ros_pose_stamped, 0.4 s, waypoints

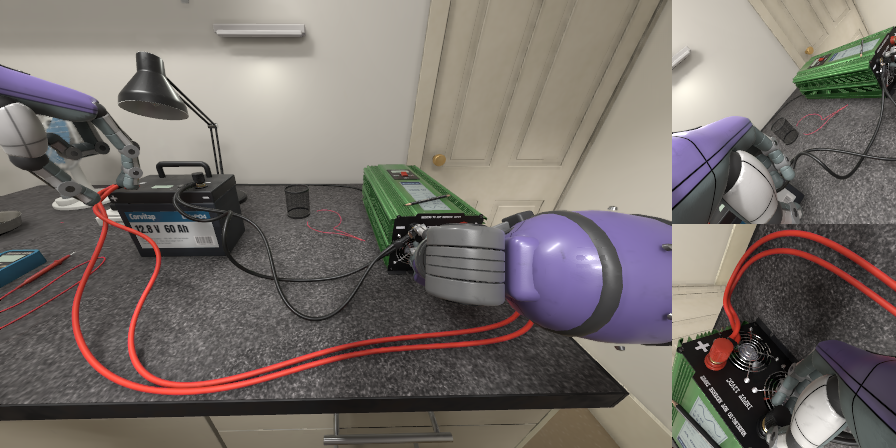R 573 -166 116, 100 4 0, 1 -34 -94, 21, tips 15 28 124, 24 64 126, 6 64 125, -10 40 65. L 457 272 263, 20 0 -98, -89 42 -18, 24, tips 15 -28 124, 24 -66 125, 6 -67 126, -10 -40 66. Base. Head 0 29. Camera 201 0 350, 88 0 -48, 0 -100 0
right_pose: {position: {x: 0.5732, y: -0.1662, z: 0.1164}, orientation: {x: -0.587, y: 0.397, z: -0.568, w: 0.418}}
right_gripper: {position: 0.0211}
right_thumb: {thumb_x: 0.0147, thumb_y: 0.0279, thumb_z: 0.1244}
right_index: {index_x: 0.0239, index_y: 0.0640, index_z: 0.1258}
right_middle: {middle_x: 0.0063, middle_y: 0.0640, middle_z: 0.1255}
right_ring: {ring_x: -0.0100, ring_y: 0.0400, ring_z: 0.0655}
left_pose: {position: {x: 0.4566, y: 0.2718, z: 0.2628}, orientation: {x: -0.535, y: 0.839, z: -0.054, w: 0.085}}
left_gripper: {position: 0.0237}
left_thumb: {thumb_x: 0.0154, thumb_y: -0.0275, thumb_z: 0.1244}
left_index: {index_x: 0.0236, index_y: -0.0657, index_z: 0.1248}
left_middle: {middle_x: 0.0063, middle_y: -0.0666, middle_z: 0.1256}
left_ring: {ring_x: -0.0099, ring_y: -0.0403, ring_z: 0.0661}
base: {forward: 0.0000, left: 0.0000, turn_left: 0.000}
head: {pan: 0.000, tilt: 0.498}

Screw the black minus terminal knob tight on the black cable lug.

right_pose: {position: {x: 0.5741, y: -0.1660, z: 0.1171}, orientation: {x: -0.638, y: 0.304, z: -0.630, w: 0.321}}
right_gripper: {position: 0.0004}
right_thumb: {thumb_x: 0.0174, thumb_y: 0.0540, thumb_z: 0.1144}
right_index: {index_x: 0.0222, index_y: 0.0511, index_z: 0.1210}
right_middle: {middle_x: 0.0058, middle_y: 0.0521, middle_z: 0.1200}
right_ring: {ring_x: -0.0100, ring_y: 0.0398, ring_z: 0.0640}
left_pose: {position: {x: 0.4565, y: 0.2717, z: 0.2629}, orientation: {x: -0.538, y: 0.837, z: -0.055, w: 0.087}}
left_gripper: {position: 0.0242}
left_thumb: {thumb_x: 0.0156, thumb_y: -0.0277, thumb_z: 0.1244}
left_middle: {middle_x: 0.0066, middle_y: -0.0669, middle_z: 0.1255}
left_ring: {ring_x: -0.0100, ring_y: -0.0399, ring_z: 0.0654}
base: {forward: -0.0001, left: -0.0001, turn_left: 0.000}
